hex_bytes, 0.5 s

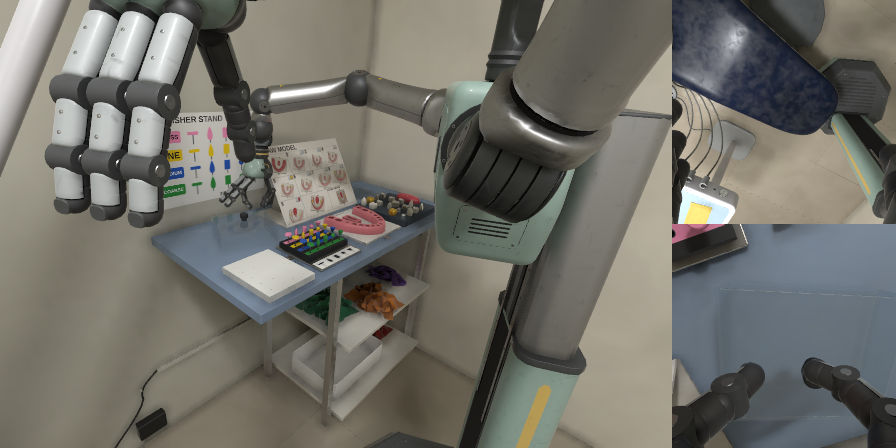R -227 391 1063, -5 100 -6, -81 -8 -59, 26, tips 0 -22 145, 23 102 129, 0 21 146, -23 103 129. L -97 63 248, 0 100 0, 25 0 97, 126, tips 0 76 145, 23 -74 147, 0 -74 147, -23 -74 147. Base. Camera 520, 3 39 92, 100 -7 0

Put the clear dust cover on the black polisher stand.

6CD9797FB82B7D196DCB98008008008008008008008008008008008007FF7F4804800800800000800800800800800800800800800800800800800800800
